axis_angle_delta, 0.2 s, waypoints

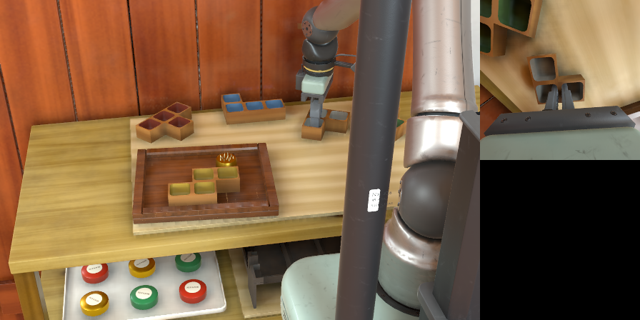R 570 39 850, 0 0 -100, -90 44 0, 6. Camera -737 407 1622, 83 -13 -54, -16 -99 -1

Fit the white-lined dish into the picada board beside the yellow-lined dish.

position: 0.0 0.0 2.1; rotation: -0.25 -0.95 -0.19 0.1; gripper: 0.0
